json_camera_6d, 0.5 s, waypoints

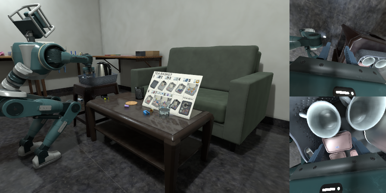R -581 -186 1704, 1 96 26, 66 -20 72, 87. L -832 -252 1630, 1 96 26, 66 -20 72, 45. Base. Camera 817, -1 -96 -26
{"right": {"position": [-0.581, -0.186, 1.704], "rotation": [-0.748, -0.167, 0.643, 0.664, -0.204, 0.719], "gripper": 0.087}, "left": {"position": [-0.832, -0.252, 1.630], "rotation": [-0.748, -0.171, 0.642, 0.664, -0.200, 0.720], "gripper": 0.045}, "base": [0.000, 0.000, 0.000]}

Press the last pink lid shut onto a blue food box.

{"right": {"position": [-0.580, -0.185, 1.705], "rotation": [-0.748, -0.168, 0.643, 0.664, -0.204, 0.719], "gripper": 0.102}, "left": {"position": [-0.832, -0.252, 1.630], "rotation": [-0.748, -0.171, 0.642, 0.664, -0.200, 0.720], "gripper": 0.045}, "base": [0.000, 0.000, 0.000]}
